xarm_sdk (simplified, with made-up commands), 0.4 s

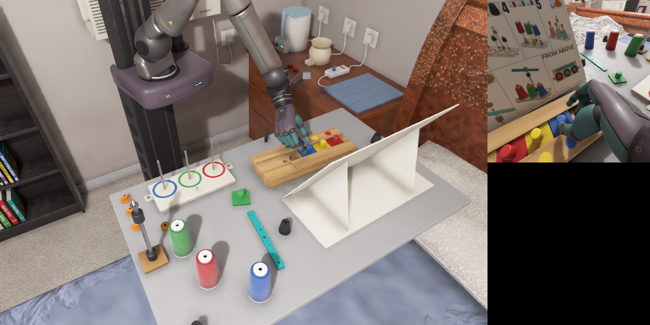R 566 189 70, 55 29 -79, 46 -89 -1, 21, tips 15 21 124, 15 72 126, 6 43 74, -10 40 65, -22 39 59. Base. Camera 1052 -483 754, -55 48 -68, 66 75 -1
arm.set_servo_cartesian([566.2, 189.3, 70.5, -179.4, -38.1, 26.9])
arm.set_gripper_position(187)
arm.move_thumb(14.9, 21.5, 124.2)
arm.move_index(15.3, 72.0, 125.6)
arm.move_middle(6.4, 43.2, 74.3)
arm.move_ring(-9.7, 40.3, 65.5)
arm.move_little(-21.6, 38.7, 59.4)
base.move(0.0, 0.0, 0.0)

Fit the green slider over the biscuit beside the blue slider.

arm.set_servo_cartesian([550.7, 82.1, 83.9, -180.2, -38.3, 18.1])
arm.set_gripper_position(210)
arm.move_thumb(15.0, 19.6, 124.1)
arm.move_index(15.2, 73.7, 125.6)
arm.move_middle(6.4, 43.2, 74.4)
arm.move_ring(-9.8, 40.2, 65.5)
arm.move_little(-20.9, 38.8, 58.6)
